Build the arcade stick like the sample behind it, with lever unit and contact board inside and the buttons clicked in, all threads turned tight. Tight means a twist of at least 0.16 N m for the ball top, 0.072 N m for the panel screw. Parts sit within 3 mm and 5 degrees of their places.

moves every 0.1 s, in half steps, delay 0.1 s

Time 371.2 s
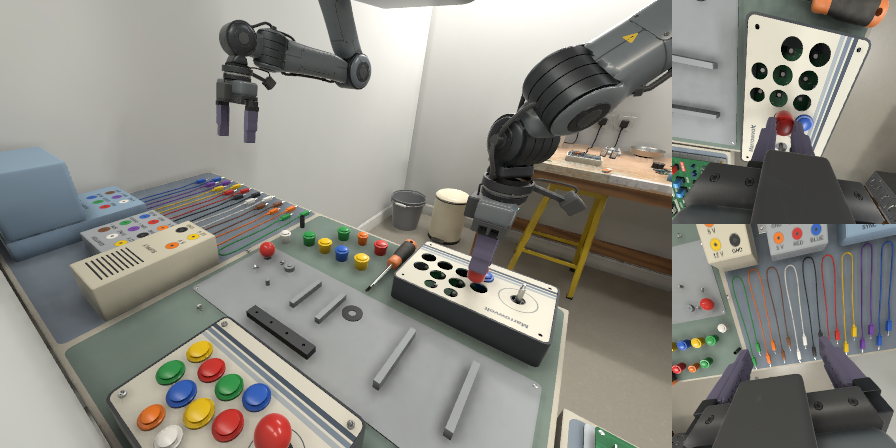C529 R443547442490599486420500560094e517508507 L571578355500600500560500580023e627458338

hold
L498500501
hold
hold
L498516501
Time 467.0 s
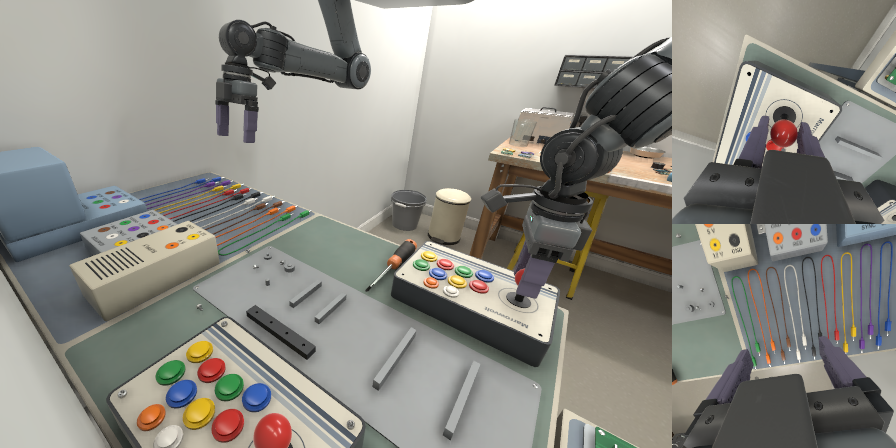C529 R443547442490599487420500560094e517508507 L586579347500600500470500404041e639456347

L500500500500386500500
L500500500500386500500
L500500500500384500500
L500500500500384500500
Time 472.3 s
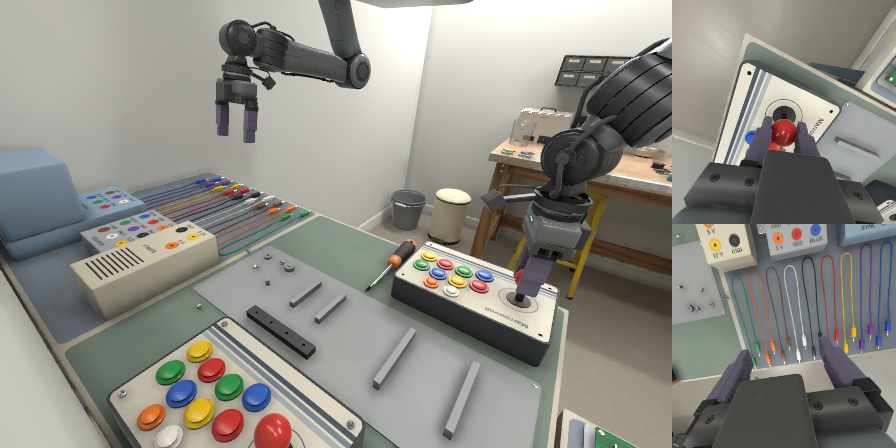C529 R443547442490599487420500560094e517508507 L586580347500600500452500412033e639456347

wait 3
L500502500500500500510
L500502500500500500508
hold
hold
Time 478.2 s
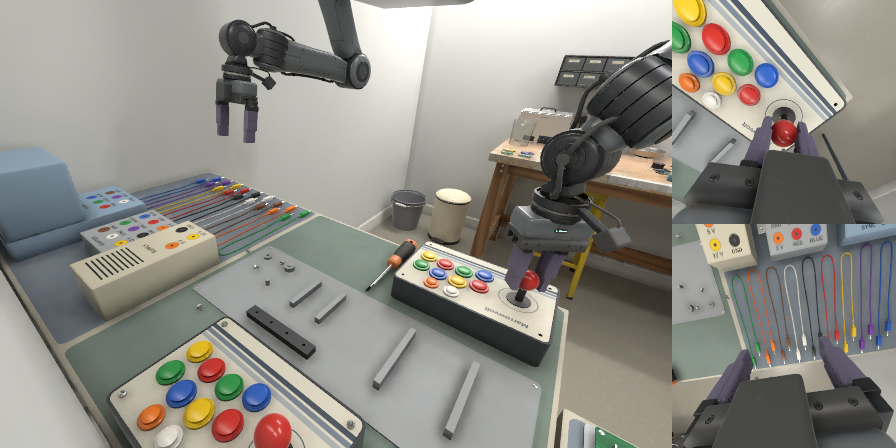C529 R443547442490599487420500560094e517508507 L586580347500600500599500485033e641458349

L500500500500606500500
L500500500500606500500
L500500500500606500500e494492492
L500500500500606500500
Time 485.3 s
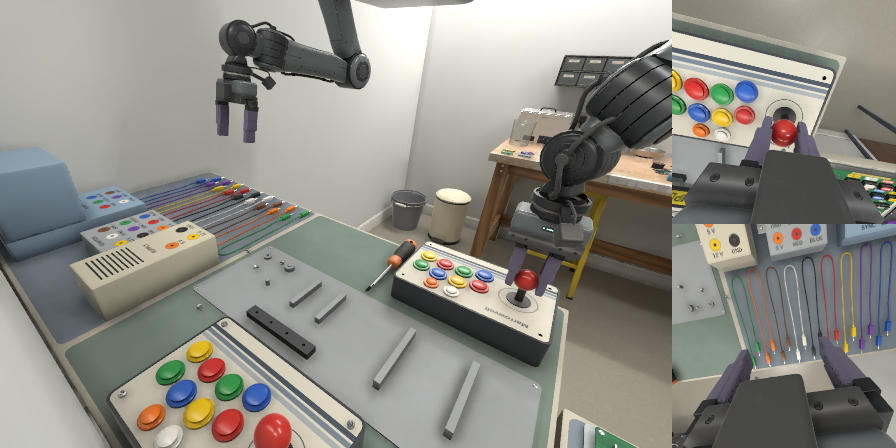C529 R443547442490599487420500560094e517508507 L586580347500600500575500434033e640457348

L500500500499610498500
L500500500499604498500
L502500499500580500500
L502500499500554500490
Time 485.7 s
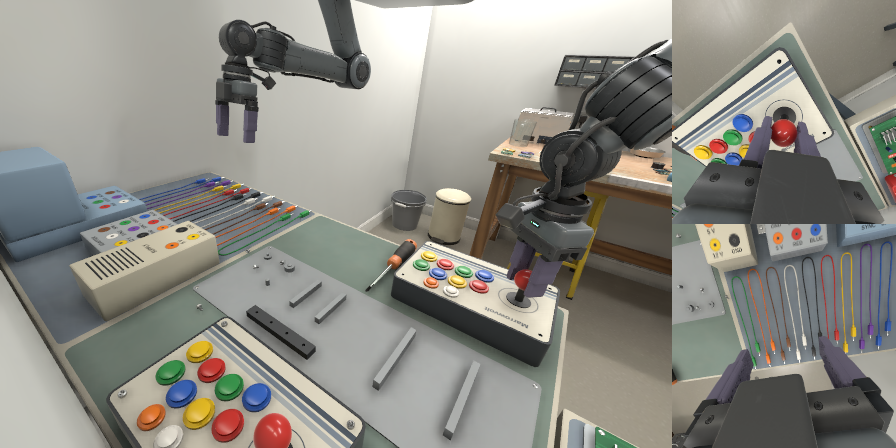C529 R443547442490599487420500560094e517508507 L586580347500600500506500400034e639457347

L500500500500542500490
L498500501500538500490
L500500500500524500500
hold
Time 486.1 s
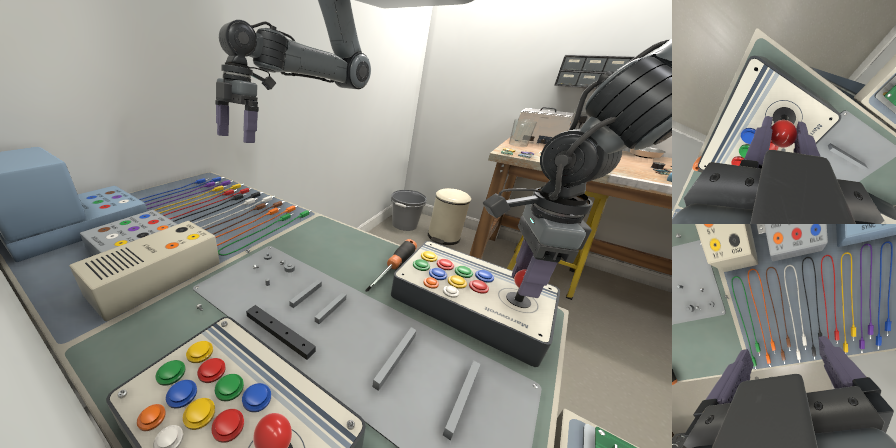C529 R443547442490599487420500560094e517508507 L586580347500600500472500404033e639457347

L500500500
hold
hold
hold
L500500500500504500511
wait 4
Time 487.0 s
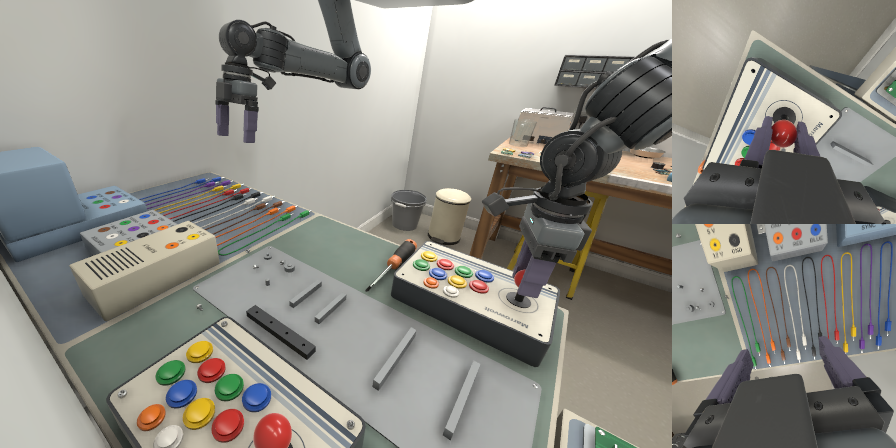C529 R443547442490599487420500560094e517508507 L586580347500600500470500405034e639457347

hold
L500486500
L500460500
L499444498
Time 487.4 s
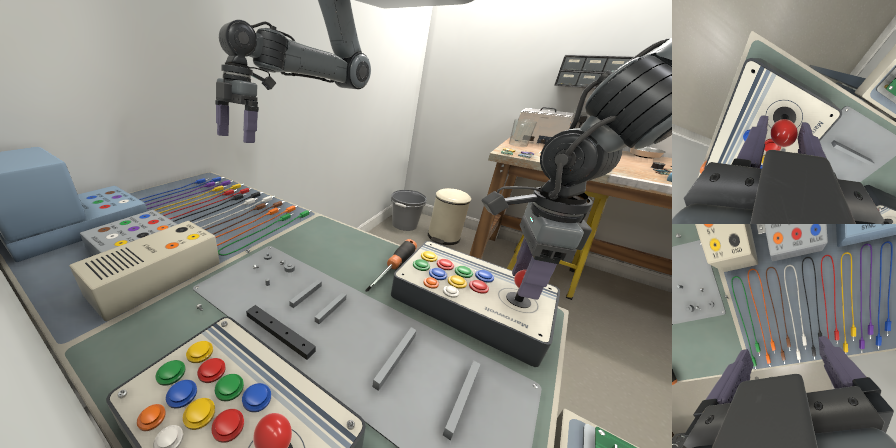C529 R443547442490599487420500560094e517508507 L586579347500600500468500405044e640456347

L500444500
L500460500
hold
L500498500
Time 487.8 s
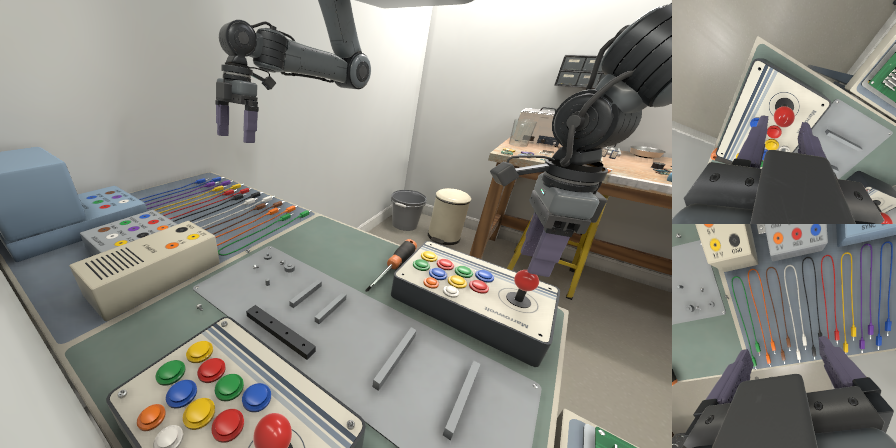C529 R443547442490599487420500560094e517508507 L586568347500600500468500405044e643449348

hold
hold
B503497500
B511488500
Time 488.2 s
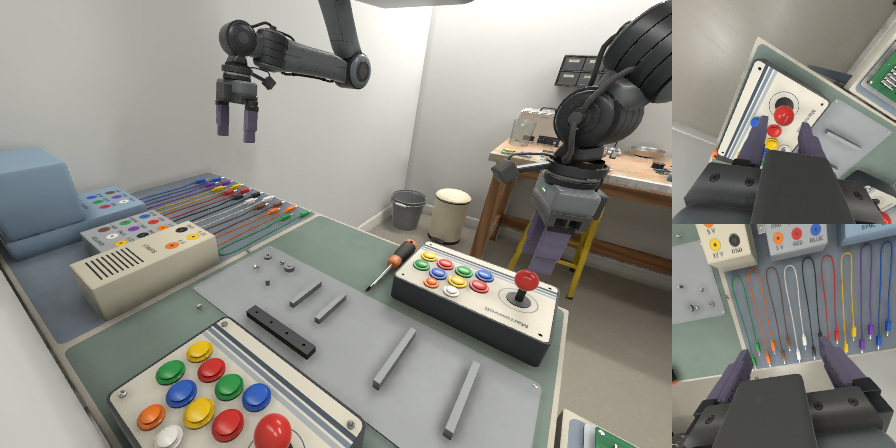C529 R443547442490599487420500560094e517508507 L586568347500600500468500405044e643449348

L496500500 B522477500
B531468500
B534463500
B533464500
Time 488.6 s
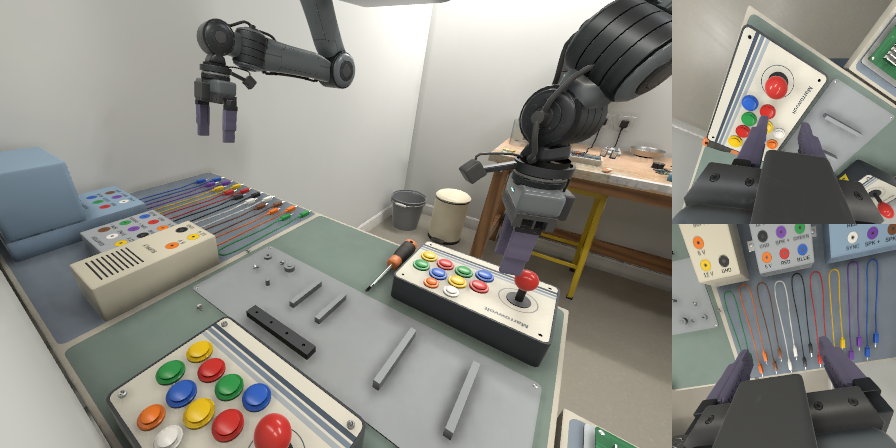C529 R428547441490599487420500560094e505508506 L571568345500600500468500405044e631449347

B527472500
B517483500
hold
hold
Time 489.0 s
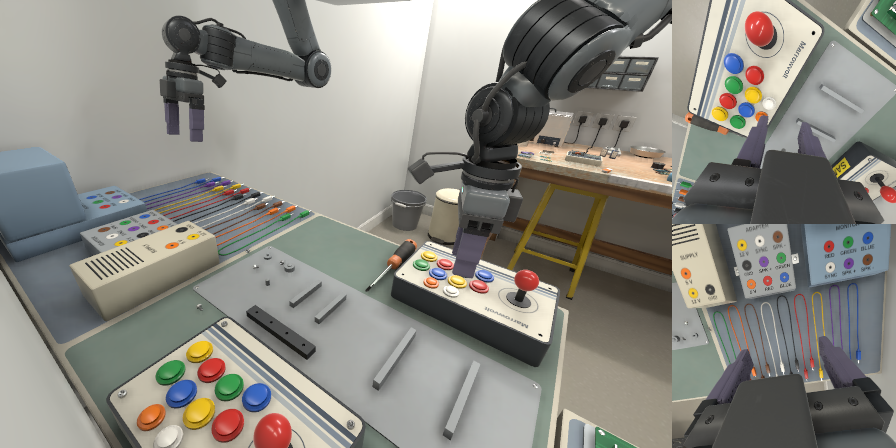C529 R413547439490599486420500560094e488508504 L555568343500600500468500405044e614449345

hold
hold
hold
hold
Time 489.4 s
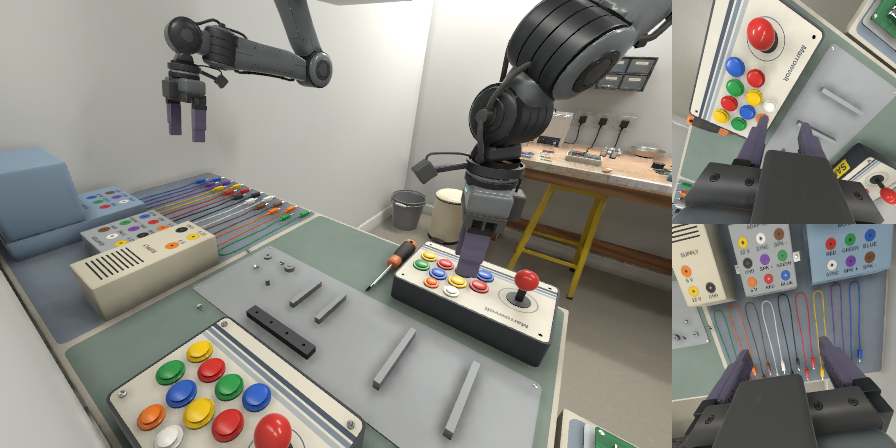C529 R414547439490599487420500560094e488508504 L557568343500600500468500405044e614449345

L468508502500476500470
L432516506500452500500
L396522509500432500500
L383526509500418500500
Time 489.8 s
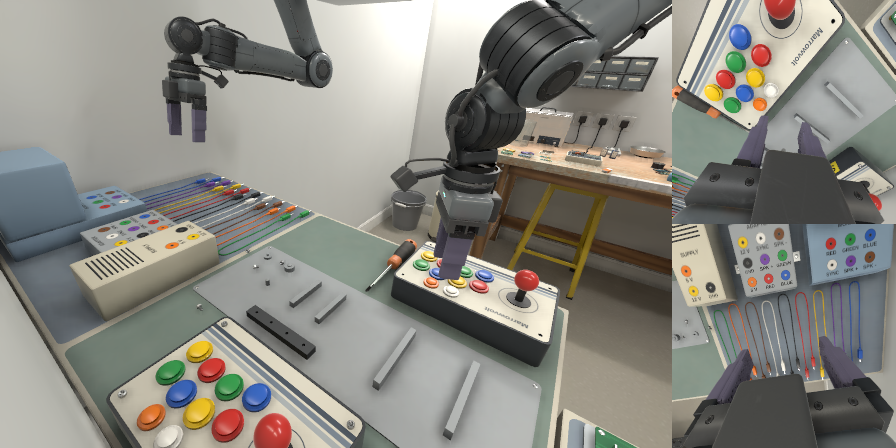C529 R414547439490599487420500560094e488508504 L547570344500600500492500400044e610455343

L374530509500412500500
L374530509499410498500
L374528509499410498500
L374528510498410501500
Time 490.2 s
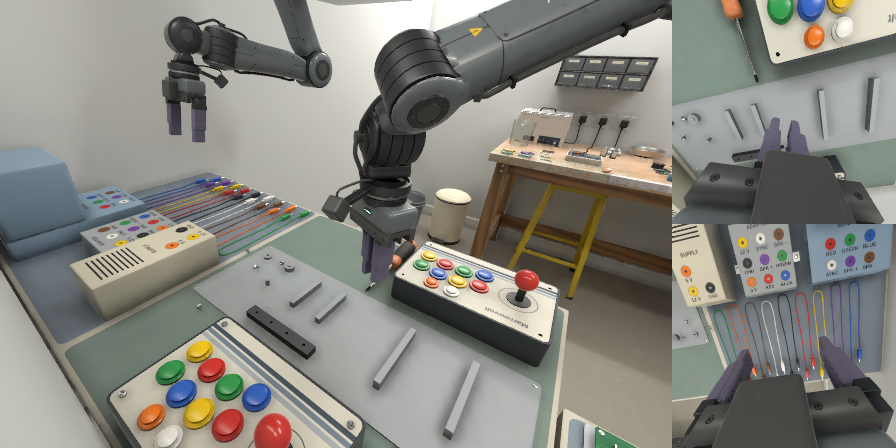C529 R414547439490599487420500560094e488508504 L519576346500600501556500417014e589473338

L374528510498410501500
L374528510500410500500
L374528509500410500500
L374528510498410501500
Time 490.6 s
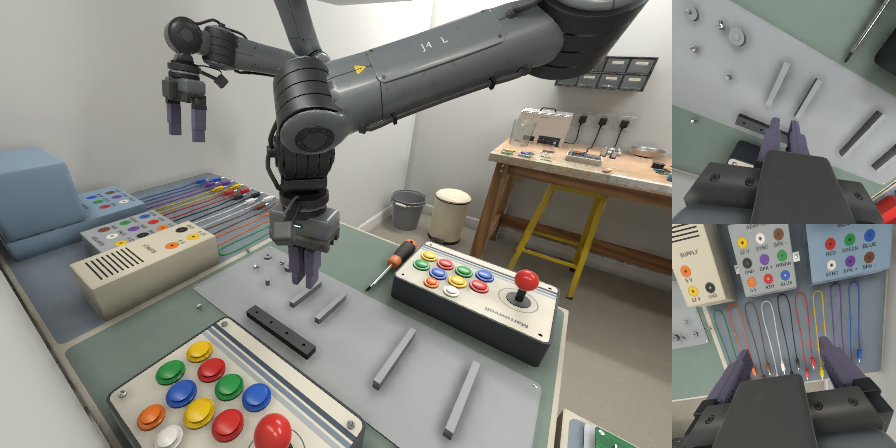C529 R414547439490599487420500560094e488508504 L491583348500600501596500471014e564488342

L374528510498412501500
L374528510500412500500
L374528509500412500500
L380528508498414501500
